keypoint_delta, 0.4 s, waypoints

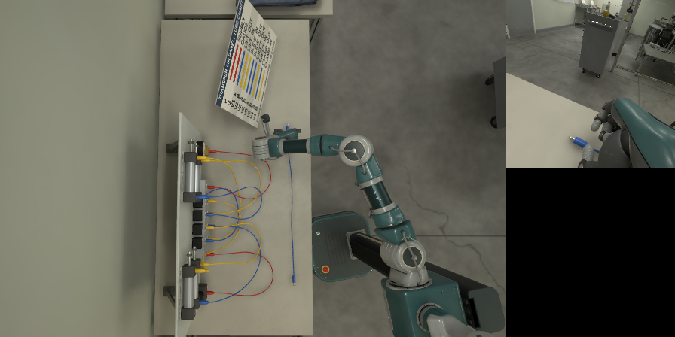R 132 1260 253, 0 91 41, 100 -2 5, 12, tips 17 28 107, 17 66 108, 6 44 74, -10 40 66, -21 39 60. Camera 1320, 0 100 7, 100 0 0

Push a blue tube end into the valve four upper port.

R505538520505500504514501494t500500500i500500500m500500500l500500500
